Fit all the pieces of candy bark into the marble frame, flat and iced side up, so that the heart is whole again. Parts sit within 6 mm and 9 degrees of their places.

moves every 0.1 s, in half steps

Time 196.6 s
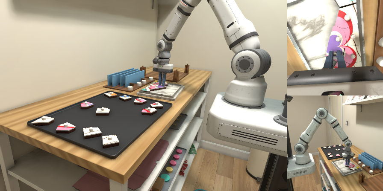C518 R531575529500600501415500553011e569444483

R500498500
hold
hold
R500498500
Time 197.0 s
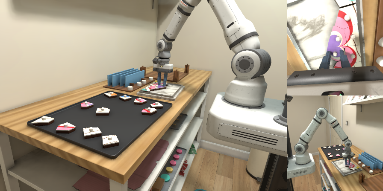C518 R531574529500600501415500553026e569444483

hold
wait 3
R500492500
R500484500
R498476499
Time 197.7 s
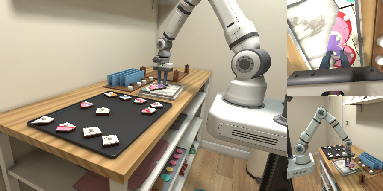C518 R531573529500600501415499553026e570443483

R496472495
R486470485500502500500
R473472473500504500500
R455484453499506502500
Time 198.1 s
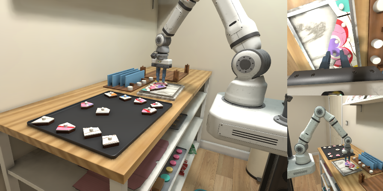C518 R528567525500600501416499554026e571440478

R439492437499508502500
R429498424497510500500
R421498418497510500500
R419500417496510502500
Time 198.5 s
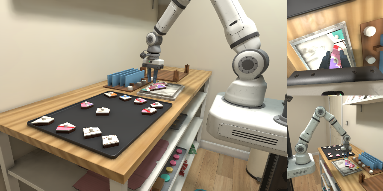C518 R513566510499600500420500560026e565440472

R419500414498510503500
R419500414499512502500
R417500416499512502500
R417502416496510502500
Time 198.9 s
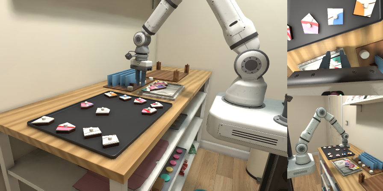C518 R496566493498600499425499566026e558442464

R417500416496510502500
R419500414498512503500
R419500414498512503500
R417500416498510503500
